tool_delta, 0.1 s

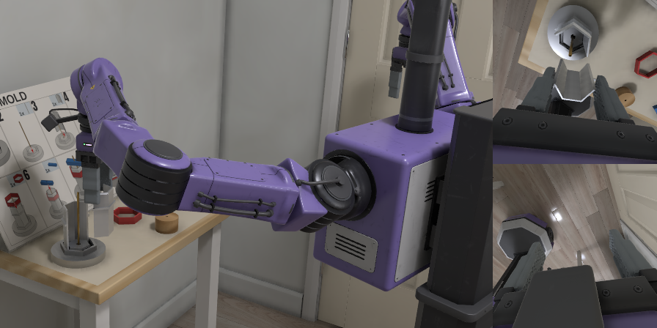R 464 434 1873, 0 100 0, 70 0 71, 94. L -250 510 1217, 0 100 0, 17 0 99, 56. Base. Camera 648, 2 34 94, 100 -6 0

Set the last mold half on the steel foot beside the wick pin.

R500500500 L505487505500500526495 B500500500
